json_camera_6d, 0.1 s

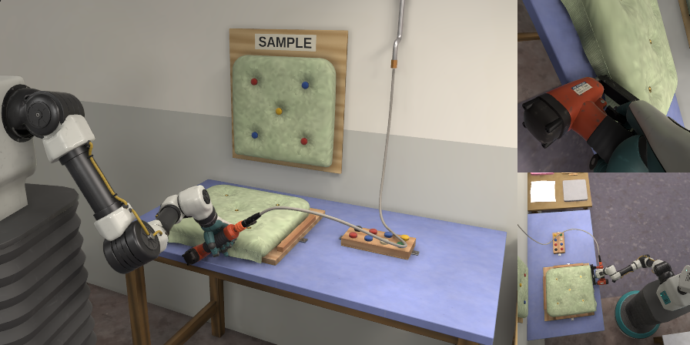R -107 255 1500, 33 94 4, 19 -10 98, 21, tips 24 40 91, 22 106 124, 5 46 83, -11 43 78, -24 46 60. Base. Camera 749, -1 -95 -32
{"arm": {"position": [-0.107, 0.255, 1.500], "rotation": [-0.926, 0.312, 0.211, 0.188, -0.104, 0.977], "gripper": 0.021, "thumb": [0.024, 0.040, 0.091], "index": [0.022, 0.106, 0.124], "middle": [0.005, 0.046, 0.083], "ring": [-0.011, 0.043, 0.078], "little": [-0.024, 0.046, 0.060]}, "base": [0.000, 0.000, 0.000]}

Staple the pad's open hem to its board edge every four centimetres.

{"arm": {"position": [-0.105, 0.246, 1.507], "rotation": [-0.915, 0.296, 0.273, 0.250, -0.115, 0.962], "gripper": 0.009, "thumb": [0.018, 0.048, 0.078], "index": [0.022, 0.115, 0.120], "middle": [0.006, 0.043, 0.068], "ring": [-0.009, 0.042, 0.055], "little": [-0.021, 0.032, 0.061]}, "base": [0.000, 0.000, 0.000]}
